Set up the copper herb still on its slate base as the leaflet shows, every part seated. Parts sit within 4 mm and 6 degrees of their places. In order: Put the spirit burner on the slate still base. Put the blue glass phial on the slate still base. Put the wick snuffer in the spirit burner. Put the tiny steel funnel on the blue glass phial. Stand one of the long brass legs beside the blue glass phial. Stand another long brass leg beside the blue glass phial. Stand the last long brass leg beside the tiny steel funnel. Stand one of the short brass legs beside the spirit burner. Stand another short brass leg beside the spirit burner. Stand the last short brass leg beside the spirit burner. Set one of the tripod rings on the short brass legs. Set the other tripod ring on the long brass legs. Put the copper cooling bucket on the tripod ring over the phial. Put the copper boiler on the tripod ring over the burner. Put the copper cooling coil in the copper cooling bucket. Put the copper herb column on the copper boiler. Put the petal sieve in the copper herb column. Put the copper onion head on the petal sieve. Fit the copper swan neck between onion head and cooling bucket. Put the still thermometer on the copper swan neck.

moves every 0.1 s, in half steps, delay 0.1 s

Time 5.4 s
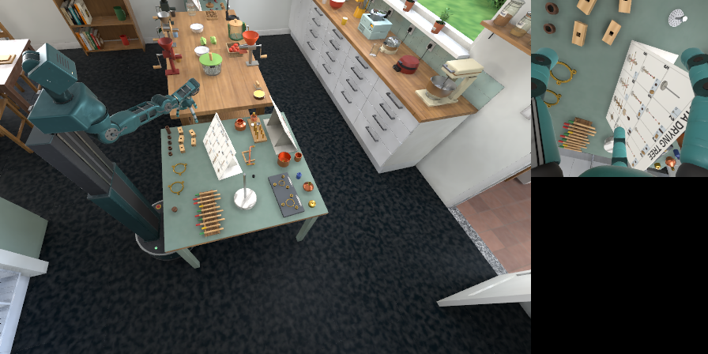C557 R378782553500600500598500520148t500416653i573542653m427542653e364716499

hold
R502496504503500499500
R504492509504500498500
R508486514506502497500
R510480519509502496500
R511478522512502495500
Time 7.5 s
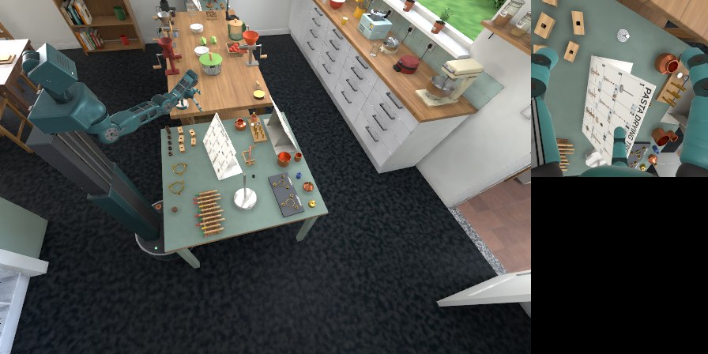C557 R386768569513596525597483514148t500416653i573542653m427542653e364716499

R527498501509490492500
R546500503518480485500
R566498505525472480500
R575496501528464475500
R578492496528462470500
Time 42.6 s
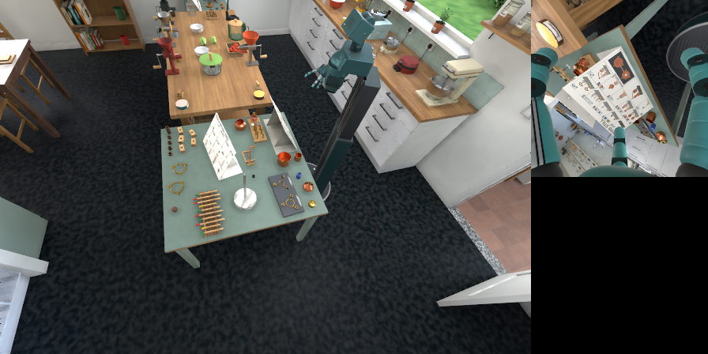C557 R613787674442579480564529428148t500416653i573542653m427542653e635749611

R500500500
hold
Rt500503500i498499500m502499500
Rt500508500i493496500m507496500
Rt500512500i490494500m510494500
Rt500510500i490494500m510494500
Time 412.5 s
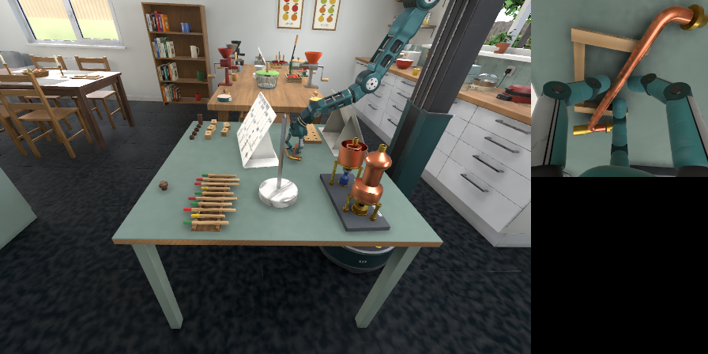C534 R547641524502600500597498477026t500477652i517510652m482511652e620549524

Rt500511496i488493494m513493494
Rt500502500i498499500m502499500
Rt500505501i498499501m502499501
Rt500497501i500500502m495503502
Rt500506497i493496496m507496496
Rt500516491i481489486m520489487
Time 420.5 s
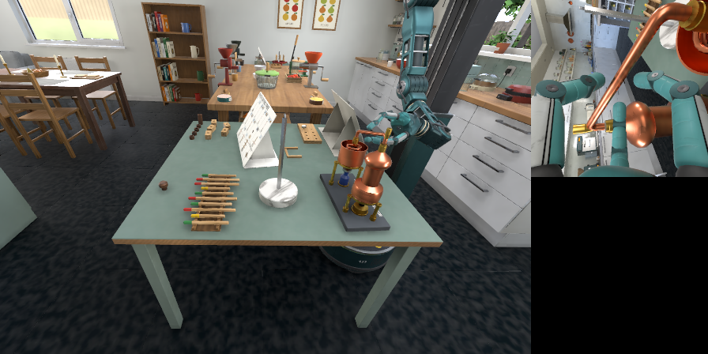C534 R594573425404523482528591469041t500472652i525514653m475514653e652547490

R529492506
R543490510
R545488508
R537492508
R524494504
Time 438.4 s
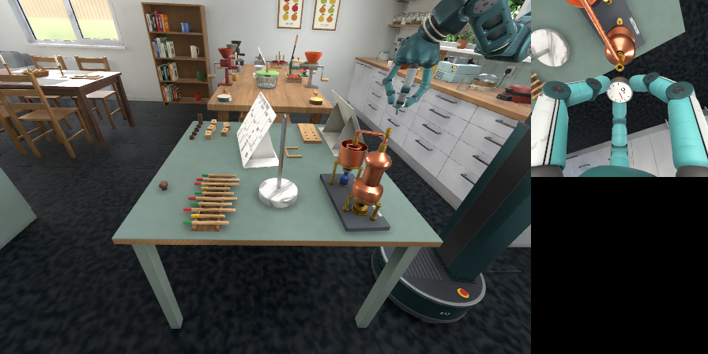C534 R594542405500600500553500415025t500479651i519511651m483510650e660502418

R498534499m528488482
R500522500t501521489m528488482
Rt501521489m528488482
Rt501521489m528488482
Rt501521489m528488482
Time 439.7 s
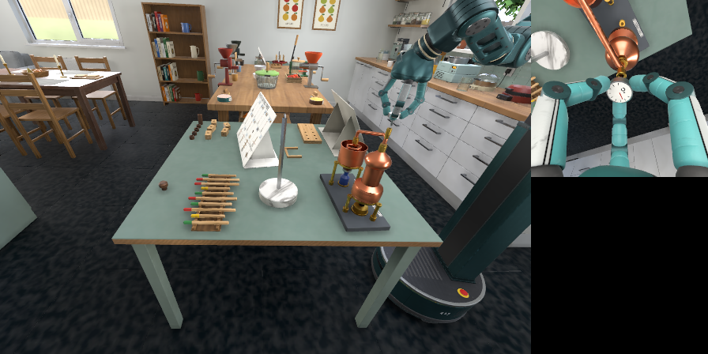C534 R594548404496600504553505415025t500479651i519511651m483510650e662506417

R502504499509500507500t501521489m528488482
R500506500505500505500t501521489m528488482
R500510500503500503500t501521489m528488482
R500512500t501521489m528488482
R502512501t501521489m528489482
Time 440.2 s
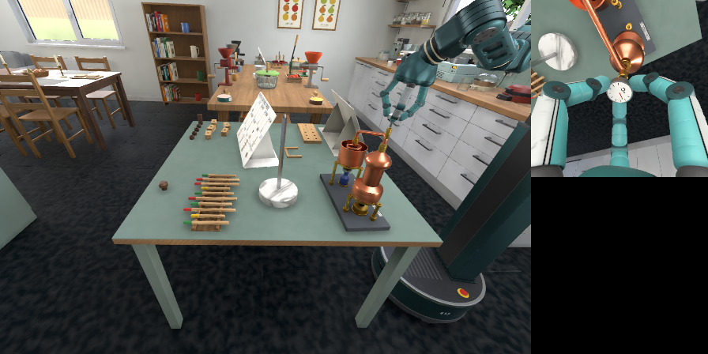C534 R594550404493599509553511416025t500479651i519511651m483510650e664508416

R500512500t501521489m528489482
R500512500t501521489m528489482
R500512500t501521489m528489482
R500512500t501521489i470483479m528489482
R500510500t501521489m528489483
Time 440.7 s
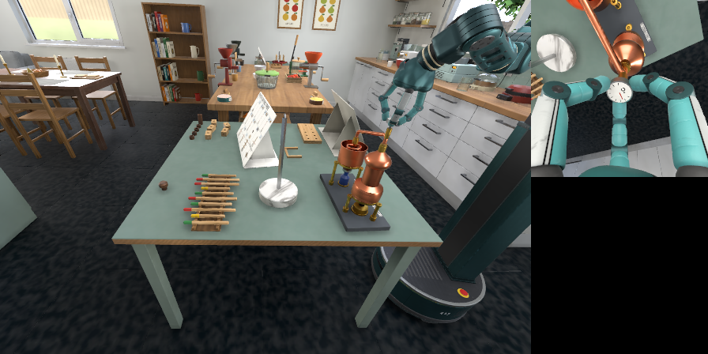C534 R594553404493599509553511416025t500479651i519511651m483510650e664508416

R500508500t501521489m528489483
Rt501521489m528489482
Rt501521489m528489482
Rt501521489m528489483
Rt501521489m528489483
Rt501517492i475486485m523490487
Rt500507497i490494495m509496496
Rt500499500i500500501m500500501
Rt500499500i501500500m499500500
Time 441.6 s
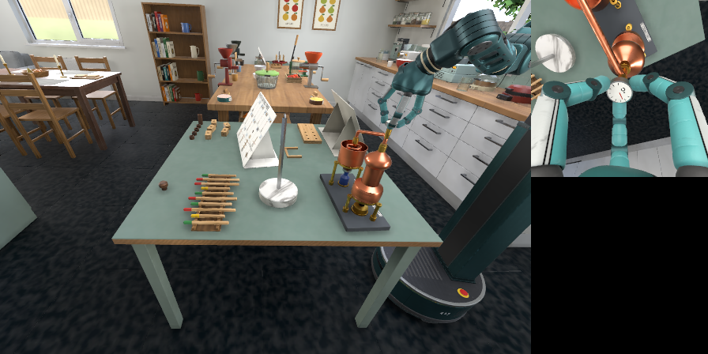C534 R594554404493599509553511416026t500478651i520511651m483510650e664508416

Rt500498500i501501500m499501500
R499502502t500498500i501501499m499501499
Ri502501499m498501499
Rt500498500
Rt500499500
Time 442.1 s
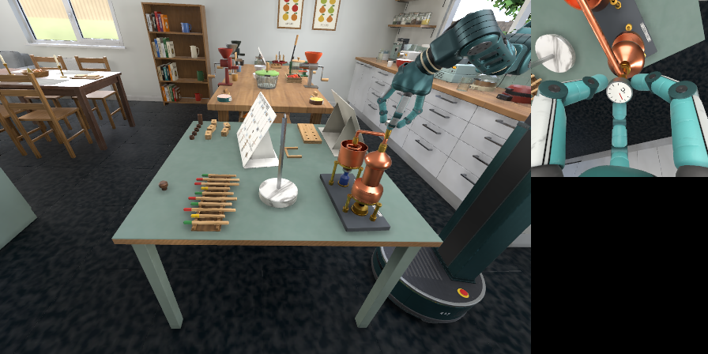C534 R594554405493599509553511416033t500475651i522513651m480512650e664509416

Rt500498500i502501501m497502501
Rt500497501m496502502
Ri502501501m496503502
Rt500498501i502501501
R502490501m498501501
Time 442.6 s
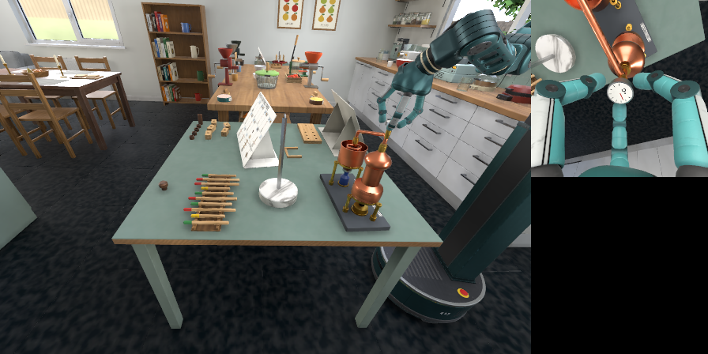C534 R594554405493599509553511416039t500471652i524514652m476514652e664509416

R503478503500498500500
R510462517500496500500t500499500
R521452537500492500500
R538456564500488500500
R551468587500484500500
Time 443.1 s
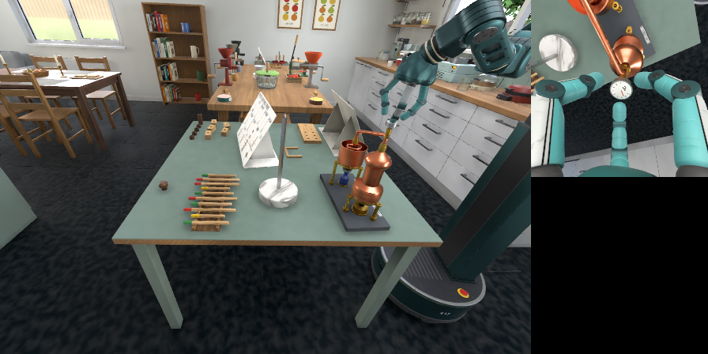C534 R598545411492599508557511419042t500470652i525515652m475515652e667515420

R556482596501484498500
R555488596501484498500
R544492574501486498500
R530496550
R514498525502496499500
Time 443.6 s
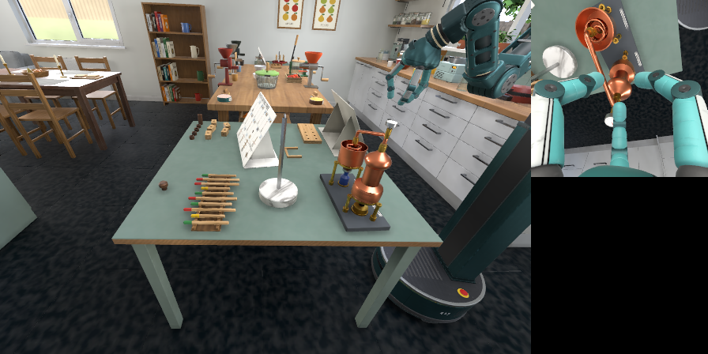C534 R609541430491599507567511426042t500470652i525515652m475515652e673529431

hold
R500500500
hold
hold
hold
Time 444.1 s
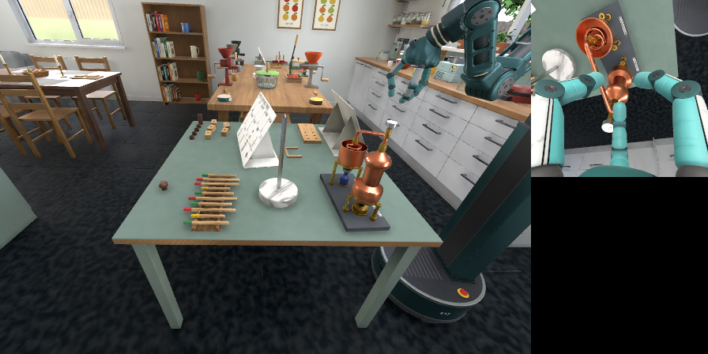C534 R610541432492599508567511427042t500470652i525515652m475515652e674529432

hold
hold
hold
hold
hold
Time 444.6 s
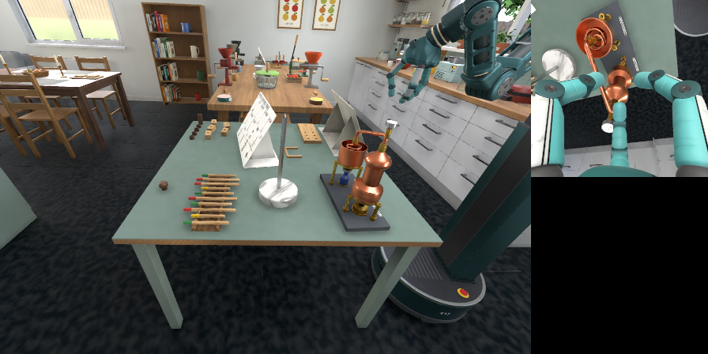C534 R610541432492599508567511427042t500470652i525515652m475515652e674529432

hold
hold
hold
hold
hold
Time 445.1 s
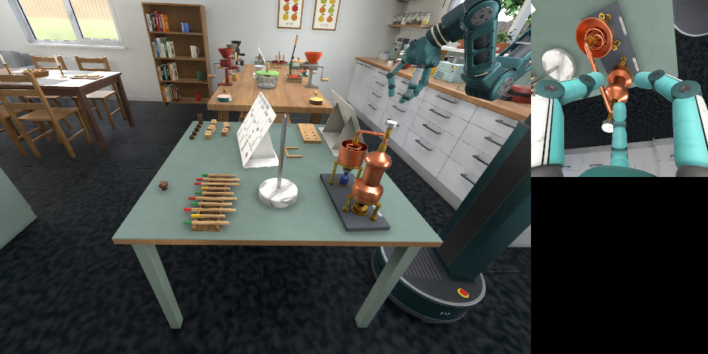C534 R610541432492599508567511427042t500470652i525515652m475515652e674529432

done
